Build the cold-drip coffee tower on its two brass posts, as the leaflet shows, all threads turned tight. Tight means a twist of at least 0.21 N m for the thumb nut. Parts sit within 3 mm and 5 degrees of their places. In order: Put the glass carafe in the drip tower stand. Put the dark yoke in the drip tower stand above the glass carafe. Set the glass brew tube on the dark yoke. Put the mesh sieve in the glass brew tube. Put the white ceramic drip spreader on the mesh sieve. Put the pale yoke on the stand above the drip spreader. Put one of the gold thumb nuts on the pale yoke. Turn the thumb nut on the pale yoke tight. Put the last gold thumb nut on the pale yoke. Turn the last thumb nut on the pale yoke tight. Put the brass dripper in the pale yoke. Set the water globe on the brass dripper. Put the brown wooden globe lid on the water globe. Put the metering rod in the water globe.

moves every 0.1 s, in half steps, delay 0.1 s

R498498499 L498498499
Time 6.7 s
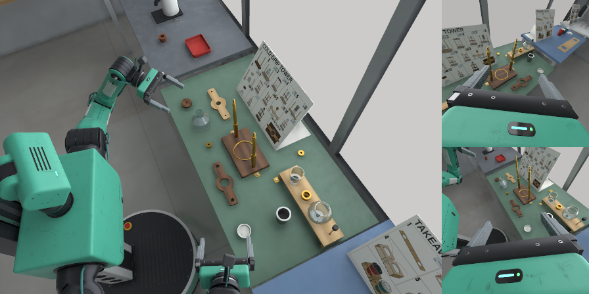C560 R487699290498557582600499503110e464741193 L440709419585541466464497407110e337759457

R498494499 L498494499
R498482499e500484500 L498482499e500482500
R498466499e498468499 L498466499e498466499
R497452498e500456500 L497452498e500454500
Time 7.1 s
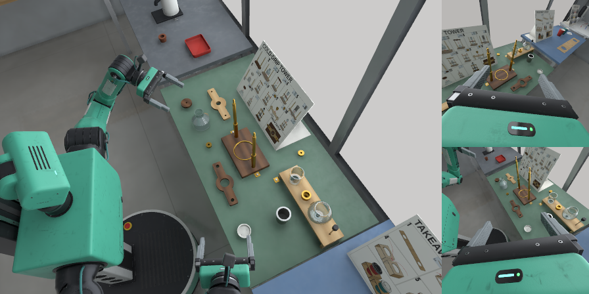C560 R487696290498557582600499503110e465740193 L440707419585541466464497407110e338758457

R497444498e505450504 L497444498e502446507
R498442499e506448505 L498442499e504444508
R497450500e503452502 L497448500e502450504
R497456500e500456500 L498454499e500454500
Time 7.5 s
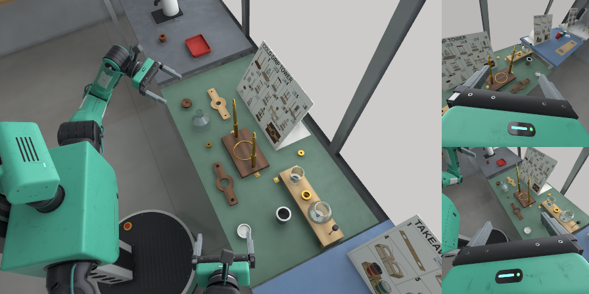C560 R487685290498557582600499503110e465729194 L440695419585541466464497407110e338747458

R497456498e498458499 L498456499e498456499
R497456498e500458500 L497456498e500456500
R498460499e498462499 L497460498e498460499
R498474499e494472498 L498474499e496474492
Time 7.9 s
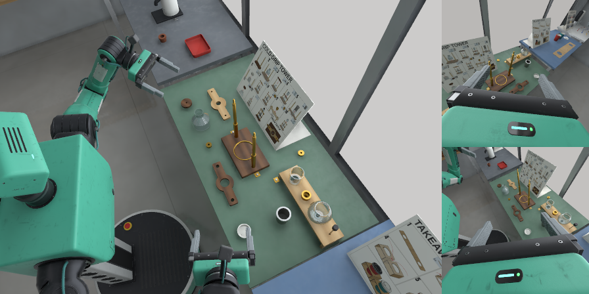C560 R487676290498557582600499503110e465720194 L440686419585541466464497407110e338738458

Le495488494
hold
hold
hold
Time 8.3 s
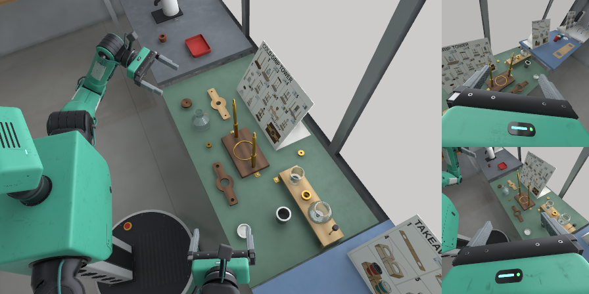C560 R487674290498557582600499503110e464716193 L440684419585541466464497407110e337734457

hold
B500502500
B500509500
B499521499
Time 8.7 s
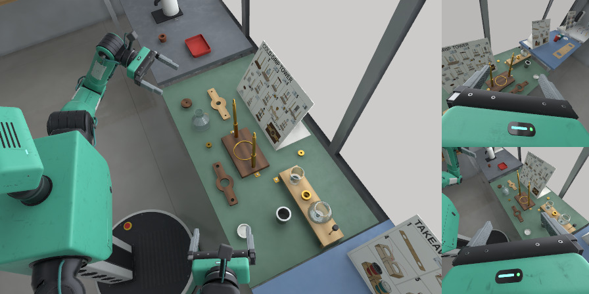C560 R487674290498556583600499503110e464716194 L440684419585541466464497407110e337734457

B499535499
B498546499
B498555499
B498560498
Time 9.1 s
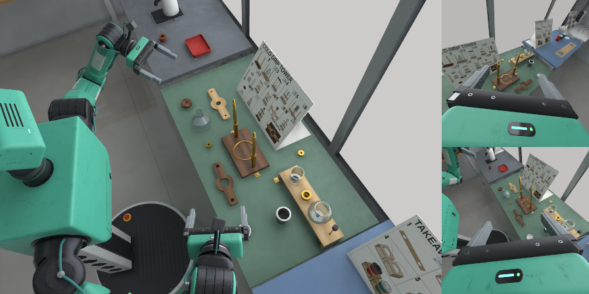C560 R483674305498556583600499503110e461716206 L436684435584541465463497407110e334735470

B498564498
B498565498
B498564498
B498559498
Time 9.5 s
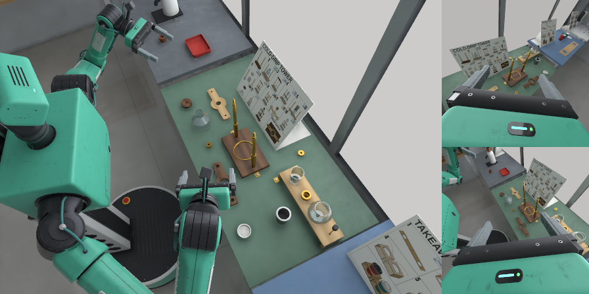C560 R476674331499556583600499502110e454716231 L431684460584541465463497407110e329734496

B498551499
B498542499
B499530499
B499517500
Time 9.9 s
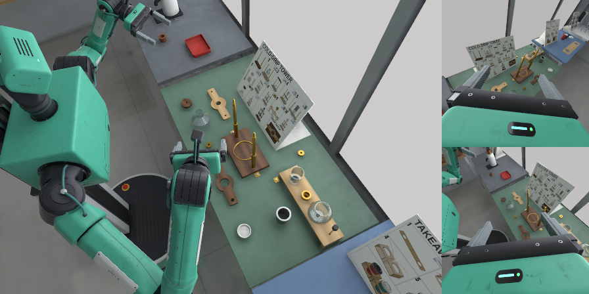C560 R471674351499557582600499502110e448716252 L426685481584541464462497407110e325734518

hold
hold
hold
hold
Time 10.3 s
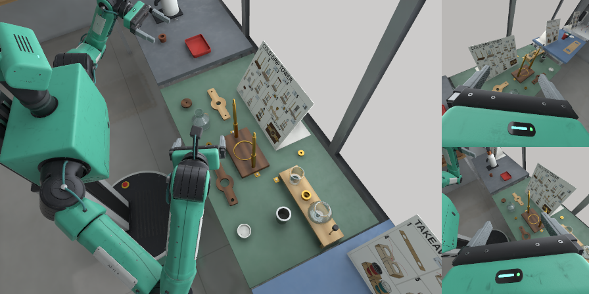C560 R471674352499556583600499502110e447716256 L426684482584541465462497407110e324734522

R496498505
hold
hold
hold
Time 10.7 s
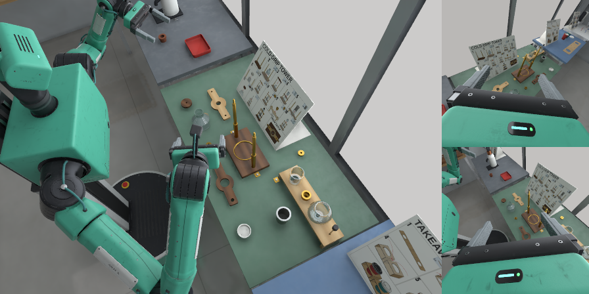C560 R471674353499557582600499502110e447716257 L426684483584541464462497407110e324734522

hold
R496496502503498500500
R491492506506496499500e500498500
R487488510507494500500e499494494
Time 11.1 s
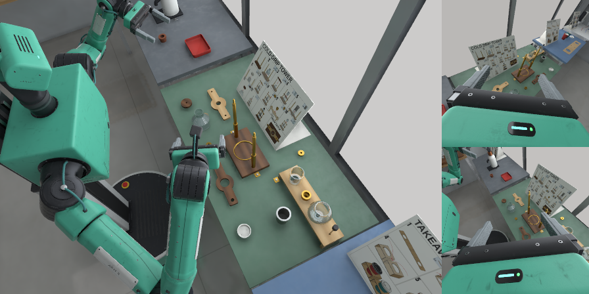C560 R471674353498555583600499503110e447716257 L426684483584541465462497407110e324734522

R482482514510492500500e499492494
R479476519516490499500e498492493
R475472521520488500500e494492491
R472466524524486501500e492492487
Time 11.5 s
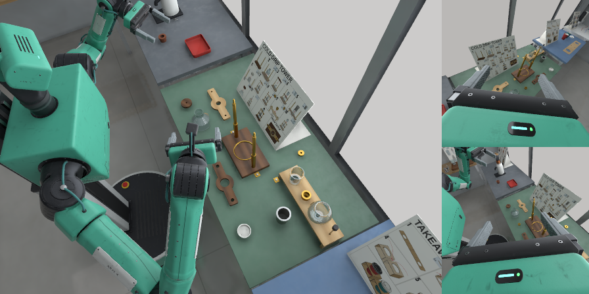C560 R467670357493548587600498509110e447715255 L426684483584541465462497407110e324734522

R469460525527484500500e494488488
R468454526530486503500e494488488
R469446525535488506500e490486483
R473440523538490506500e489486482
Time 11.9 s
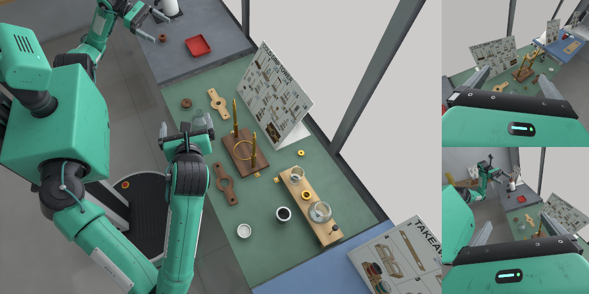C560 R461661363483529594598497518110e446712253 L426684483584541465462497407110e324734522

R481436519541492508500e489484482
R489432514543498512500e487484480
R500432510543504517500e485484479
R514432505543510519500e485482479
